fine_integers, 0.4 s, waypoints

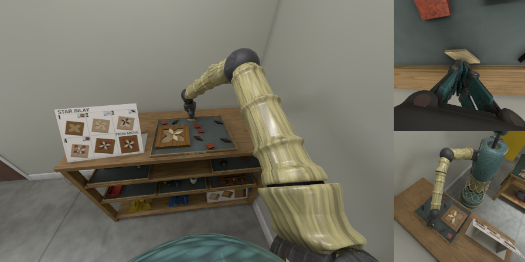R 1012 -307 43, 31 -22 -92, 58 82 0, 1. Camera 131 -30 613, 74 -27 -62, -34 -94 0
101224,-30737,4288,8354,26320,-1699,100

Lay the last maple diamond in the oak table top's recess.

100041,-30457,4005,8356,26323,-1697,710
